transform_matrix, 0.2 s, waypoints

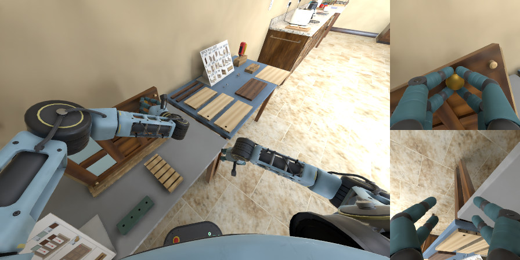R 413 -247 857, 32 -13 -94, 39 92 1, 59, tips 19 -38 131, 19 38 131, -19 38 131, -19 -38 131. L 623 137 1091, 77 63 0, 57 -70 -44, 2, tips 19 8 130, 19 -10 130, -19 -9 130, -19 10 130. Base. Camera 130 -13 1462, 63 -10 -77, -16 -99 0
right matrix: -0.863 0.390 0.321 0.413 0.368 0.921 -0.129 -0.247 -0.346 0.007 -0.938 0.857; gripper: 0.059; thumb: 0.019 -0.038 0.131; index: 0.019 0.038 0.131; middle: -0.019 0.038 0.131; ring: -0.019 -0.038 0.131
left matrix: 0.276 0.569 0.775 0.623 -0.338 -0.697 0.632 0.137 0.900 -0.436 0.000 1.091; gripper: 0.002; thumb: 0.019 0.008 0.130; index: 0.019 -0.010 0.130; middle: -0.019 -0.009 0.130; ring: -0.019 0.010 0.130
base: 0.000 0.000 0.000

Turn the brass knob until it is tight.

right matrix: -0.863 0.390 0.321 0.413 0.369 0.921 -0.129 -0.248 -0.346 0.007 -0.938 0.857; thumb: 0.019 -0.038 0.132; ring: -0.019 -0.039 0.131
left matrix: 0.277 0.568 0.775 0.622 -0.339 -0.697 0.632 0.136 0.899 -0.438 0.000 1.091; gripper: 0.008; thumb: 0.018 0.015 0.130; index: 0.019 -0.015 0.130; middle: -0.019 -0.015 0.130; ring: -0.019 0.015 0.130
